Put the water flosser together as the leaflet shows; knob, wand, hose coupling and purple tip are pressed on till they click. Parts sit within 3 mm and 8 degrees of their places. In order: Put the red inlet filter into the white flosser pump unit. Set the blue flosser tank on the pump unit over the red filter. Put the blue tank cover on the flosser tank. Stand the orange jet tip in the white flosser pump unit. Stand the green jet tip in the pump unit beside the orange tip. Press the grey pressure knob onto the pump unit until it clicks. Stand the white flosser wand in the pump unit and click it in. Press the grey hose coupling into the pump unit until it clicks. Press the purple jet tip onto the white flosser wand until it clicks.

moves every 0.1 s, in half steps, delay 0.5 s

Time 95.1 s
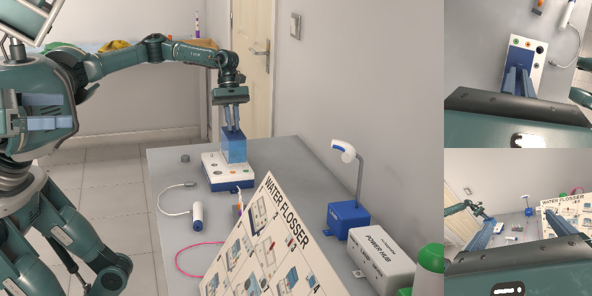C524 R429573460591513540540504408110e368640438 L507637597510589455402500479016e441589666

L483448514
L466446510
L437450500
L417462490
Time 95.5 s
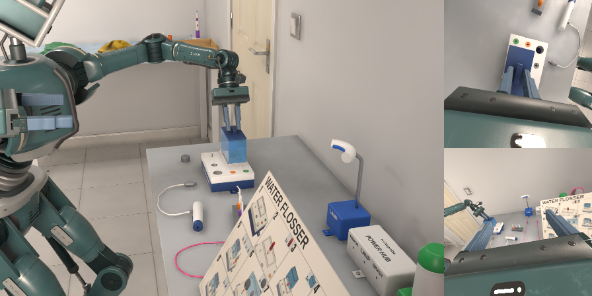C524 R430573460591513540540504408110e368640438 L507637597509589455402500479021e441589666

L425480486
L444498485
L457508489
L466510496
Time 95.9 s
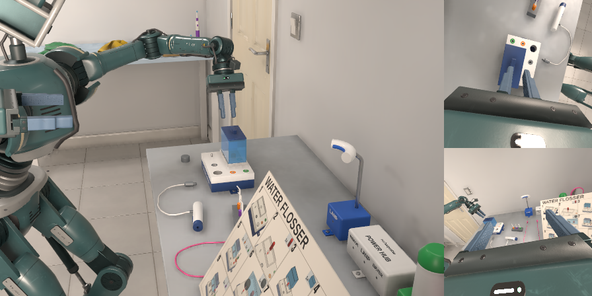C524 R430573460591513540540504409110e368640438 L502626600510589455402500479021e438586669

L479506500
hold
hold
hold
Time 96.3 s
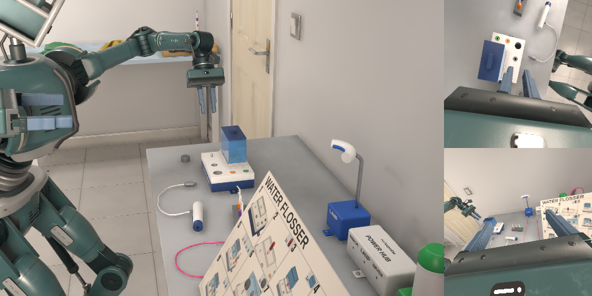C524 R430573460591513540540504409110e368640438 L487623597510589455402500479021e431585675

B499501504
B494504516
B488508533
B481512549
B477515561
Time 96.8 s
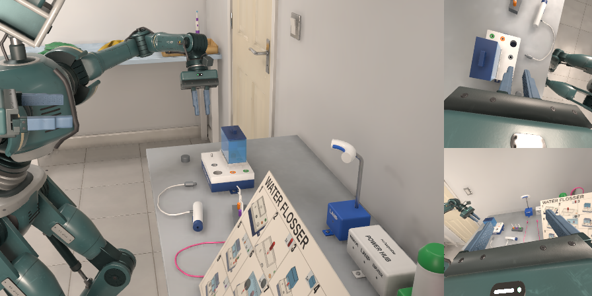C524 R430573460591513540540504409110e368640438 L484624597510589455402500479021e429586677

B475517567
B474517569
B475516565
B479513556
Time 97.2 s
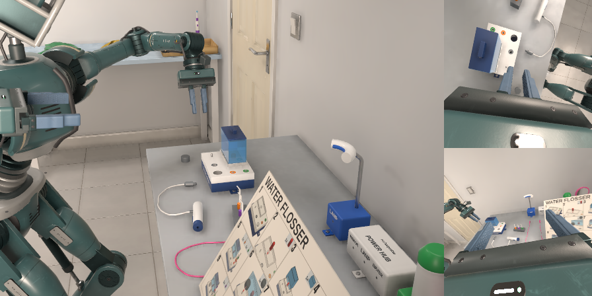C524 R432574465589513544544504410110e372640440 L480624604511589456403500475021e422586681

B484510543
B491506526
hold
hold
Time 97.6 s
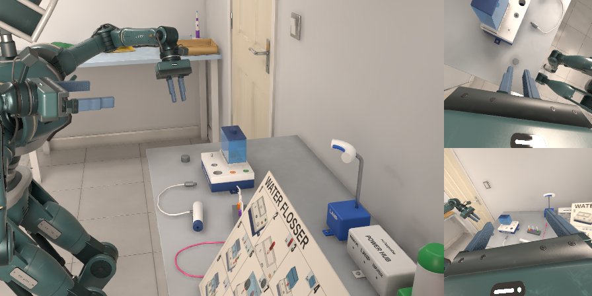C524 R440573492577514562562504422110e388640456 L457624638521589459411500455021e379586702

hold
hold
hold
hold
